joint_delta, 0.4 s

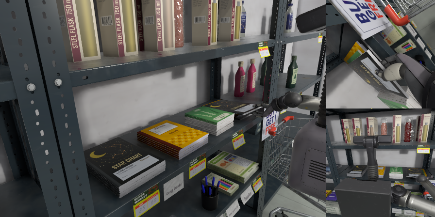R joints 97 118 90 137 62 44 36, 431 -385 63, 99 -9 12, 12 -1 -99, 3, tips 13 40 102, 17 56 105, 4 57 104, -10 56 102. Torso joints 594. Base. Camera -47 731 459, 68 -66 -32, -70 -71 -5

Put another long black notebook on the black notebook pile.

R533494561497552534480497t504526483i500481493m500491496r500495499 B500500500
